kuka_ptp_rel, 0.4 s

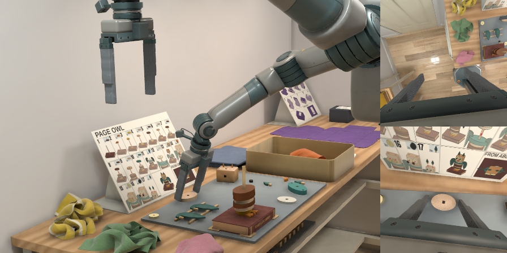R joints 73 17 -114 55 74 -45 -124, 789 -177 33, 32 -2 -95, -6 -100 0, 96. L joints -27 126 26 109 119 -74 32, 519 430 483, 0 0 -100, 0 -100 0, 128. Torso joints 882. Base. Camera -331 1461 680, 55 -81 -20, -83 -55 -3

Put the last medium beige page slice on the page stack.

R: PTP_REL {A1 -0.27, A2 -0.45, A3 -0.27, A4 -1.03, A5 0.68, A6 0.32, A7 -0.67}
R: GRIP(55.9)
